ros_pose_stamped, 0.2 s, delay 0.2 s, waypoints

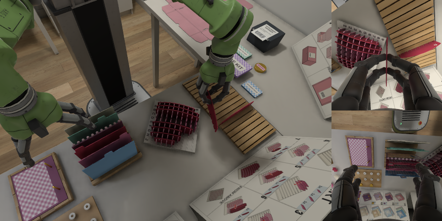R 453 -323 230, 0 0 -100, 0 100 0, 126, tips 18 -74 147, 18 74 147, -18 74 147, -18 -74 147. L 556 104 144, 11 -3 -99, 52 86 3, 0, tips 18 5 145, 18 -6 145, -18 -6 146, -18 6 145. Base. Camera 737 -251 654, -38 35 -86, 62 78 4
right_pose: {position: {x: 0.4529, y: -0.3231, z: 0.2296}, orientation: {x: 0.000, y: -1.000, z: 0.000, w: 0.001}}
right_gripper: {position: 0.1261}
right_thumb: {thumb_x: 0.0184, thumb_y: -0.0738, thumb_z: 0.1467}
right_index: {index_x: 0.0184, index_y: 0.0737, index_z: 0.1467}
right_middle: {middle_x: -0.0184, middle_y: 0.0737, middle_z: 0.1467}
right_ring: {ring_x: -0.0184, ring_y: -0.0737, ring_z: 0.1467}
left_pose: {position: {x: 0.5559, y: 0.1035, z: 0.1439}, orientation: {x: 0.269, y: 0.962, z: 0.000, w: 0.055}}
left_gripper: {position: 0.0000}
left_thumb: {thumb_x: 0.0185, thumb_y: 0.0051, thumb_z: 0.1449}
left_index: {index_x: 0.0184, index_y: -0.0062, index_z: 0.1453}
left_middle: {middle_x: -0.0184, middle_y: -0.0058, middle_z: 0.1456}
left_ring: {ring_x: -0.0184, ring_y: 0.0055, ring_z: 0.1451}
base: {forward: 0.0000, left: 0.0000, turn_left: 0.000}

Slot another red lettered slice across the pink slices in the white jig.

right_pose: {position: {x: 0.4528, y: -0.3228, z: 0.2298}, orientation: {x: 0.000, y: -1.000, z: 0.000, w: 0.000}}
left_pose: {position: {x: 0.5341, y: 0.0487, z: 0.1415}, orientation: {x: -0.052, y: 0.997, z: 0.004, w: 0.050}}
left_thumb: {thumb_x: 0.0185, thumb_y: -0.0240, thumb_z: 0.1245}
left_index: {index_x: 0.0184, index_y: 0.0356, index_z: 0.1106}
left_middle: {middle_x: -0.0184, middle_y: 0.0371, middle_z: 0.1098}
left_ring: {ring_x: -0.0184, ring_y: -0.0367, ring_z: 0.1105}
base: {forward: -0.0004, left: -0.0001, turn_left: 0.000}
